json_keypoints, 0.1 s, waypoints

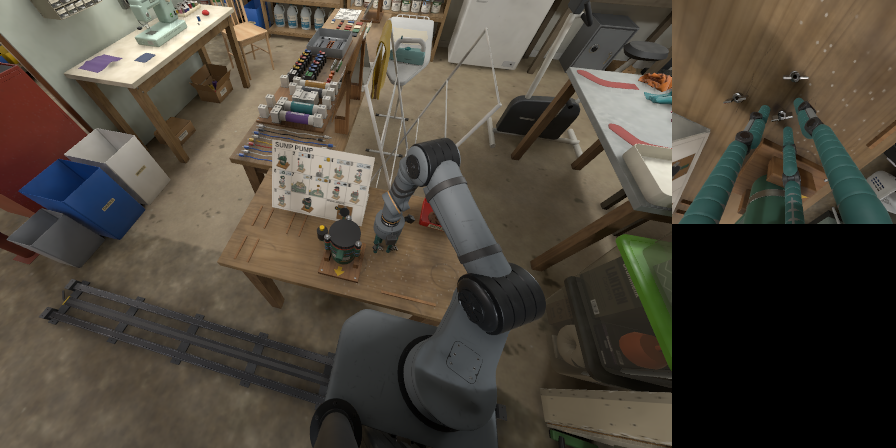R 502 123 23, -1 -1 -100, -24 -97 1, 44. Base. Head 15 57. Camera 8 186 915, 52 14 -84, 25 -97 0
{"arm": {"points": [503.5, 123.8, 142.5, 510.2, 154.0, 22.2, 494.6, 91.5, 22.9]}, "base": [0.0, 0.0, 0.000], "head": [0.254, 1.000]}

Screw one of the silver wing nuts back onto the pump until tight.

{"arm": {"points": [503.2, 123.8, 136.6, 509.7, 154.5, 16.4, 495.2, 91.7, 16.9]}, "base": [0.0, 0.2, 0.000], "head": [0.248, 0.998]}
